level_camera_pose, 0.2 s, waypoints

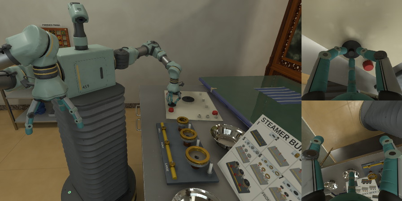R -291 325 487, 0 100 0, 72 0 70, 142, tips 0 -82 147, 71 41 147, -71 41 147. L 173 598 1169, 0 100 0, 92 0 -40, 28, tips 0 22 146, 19 -11 147, -19 -11 146. Base. Camera 641, 1 45 89, 100 -2 0
R427581372500600500572500570142t500500500i500500500m500500500 L543649542500600500592500460028t500500500i500500500m500500500 B500500500

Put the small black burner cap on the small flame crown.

L543651542500600500592500460029t500501500i500500499
